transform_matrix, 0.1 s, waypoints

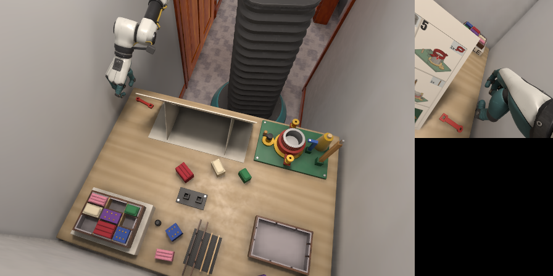R 467 -582 175, 5 -4 -100, 94 -33 6, 20, tips 16 22 106, 17 72 108, 6 43 75, -10 41 66, -21 39 60. Base. Camera 1029 -231 953, -44 -3 -90, -7 100 -1
matrix: 0.334 0.941 0.047 0.467 0.942 -0.333 -0.038 -0.582 -0.020 0.057 -0.998 0.175; gripper: 0.020; thumb: 0.016 0.022 0.106; index: 0.017 0.072 0.108; middle: 0.006 0.043 0.075; ring: -0.010 0.041 0.066; little: -0.021 0.039 0.060
base: 0.000 0.000 0.000

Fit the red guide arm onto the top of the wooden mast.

matrix: 0.430 0.903 0.015 0.424 0.903 -0.430 -0.018 -0.576 -0.010 0.021 -1.000 0.090; index: 0.017 0.071 0.108; little: -0.021 0.039 0.059
base: 0.000 0.000 -0.001
